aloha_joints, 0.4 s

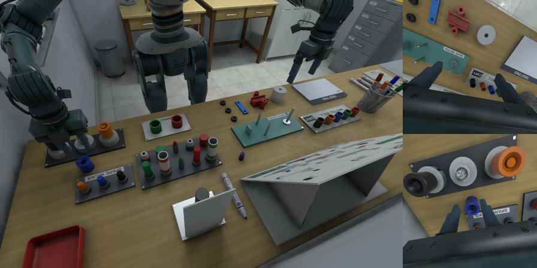R joints -15 55 8 100 55 -88 15, 324 -481 75, 0 -1 -100, 19 98 -1, 42. L joints 54 47 -57 95 67 -96 39, 480 270 178, 0 0 -100, 0 100 0, 110. Torso joints 508. Base. Camera 785 -370 531, -53 38 -75, 54 84 4
[0.941, 0.821, -0.992, 1.652, 1.164, -1.684, 0.684, 1.00, -0.254, 0.958, 0.132, 1.747, 0.953, -1.528, 0.263, 0.38, 0.508, 0.000, 0.000, 0.000]

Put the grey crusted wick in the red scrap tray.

[0.942, 0.820, -0.992, 1.652, 1.164, -1.686, 0.684, 1.00, -0.559, 0.913, 0.334, 1.922, 0.939, -1.491, 0.278, 0.29, 0.507, 0.000, 0.000, 0.000]
